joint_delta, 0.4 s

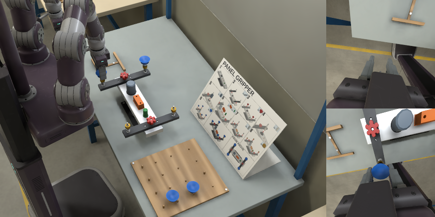R joints -49 23 35 97 0 25 60, 297 81 157, 0 -1 -100, -19 -98 1, 46. L joints 47 9 44 107 0 20 -59, 261 409 167, 0 0 -100, -21 -98 0, 37. Torso joints 818. Base. Camera -271 -1192 1448, 39 54 -74, 82 -58 0

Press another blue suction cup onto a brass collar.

R499514506493501486500490 L500502499498500502500500
